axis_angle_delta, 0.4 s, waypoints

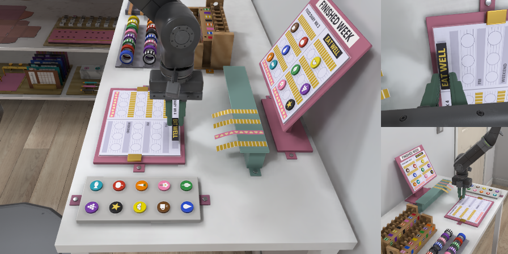R 582 -26 51, 0 0 -100, -99 15 0, 15. Camera 482 -629 564, 17 73 -66, 98 -18 5

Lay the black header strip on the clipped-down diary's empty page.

position: 0.0 0.0 -2.1; rotation: 0.00 -0.05 1.00 0.3; gripper: 1.0
